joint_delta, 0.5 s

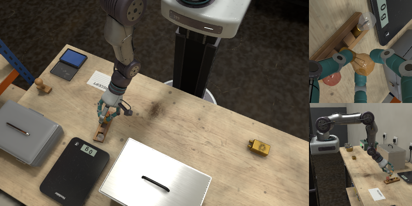R joints 18 76 105 -42 34, 510 -144 78, 63 -20 -75, 42 -72 54, 23, tips 0 -18 123, 17 10 123, -16 9 124. Torso joints 884. Camera 731 205 875, -40 -23 -89, -45 89 -3

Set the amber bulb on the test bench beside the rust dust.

R418573599290465485t500501500i498498499m503498499
